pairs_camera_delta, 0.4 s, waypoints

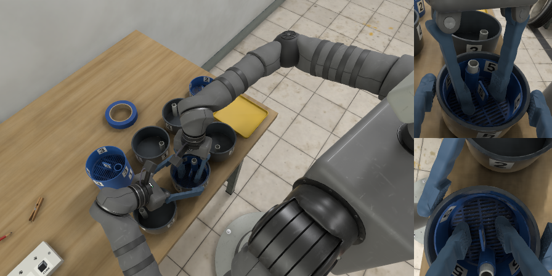R -54 115 870, -10 71 69, -95 -28 14, 34. L -67 112 846, 65 -21 73, 64 66 -38, 121. Camera 845, 3 -52 -86

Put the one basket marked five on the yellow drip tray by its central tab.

R: position x=+0 y=+0 z=+0 grip=-34 | L: position x=+1 y=+0 z=+1 grip=-5
